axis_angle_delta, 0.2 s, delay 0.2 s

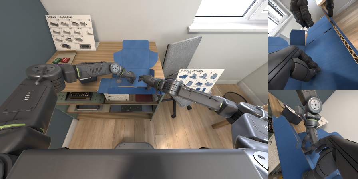R 487 -59 880, 32 28 -91, 66 62 42, 58, tips 10 6 105, 18 77 105, 4 76 105, -11 77 102, -23 76 91. L 565 15 814, 4 -9 -100, -30 95 -10, 0, tips 12 -41 100, 19 -39 104, 3 -40 104, -10 -42 102, -23 -44 92. Base. Head 0 54. Camera 125 -1 1339, 58 0 -81, 0 -100 0

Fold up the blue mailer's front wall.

right position: -6.9 -0.1 1.6; rotation: 0.74 -0.67 -0.03 7.1; gripper: 5.4; thumb: 0.3 0.2 0.0; index: 0.0 -0.5 0.0; middle: 0.0 -0.3 0.0; ring: 0.0 -0.2 0.0; little: 0.0 -0.3 0.1
left position: -0.2 0.1 -0.8; rotation: 0.50 0.86 -0.10 0.5; thumb: -0.3 0.4 0.0; index: 0.2 -0.3 0.1; middle: 0.0 -0.1 0.2; ring: 0.0 -0.1 0.0; little: 0.0 -0.1 0.0
base: 0.0 0.0 0.0
head: 0.0 -0.1
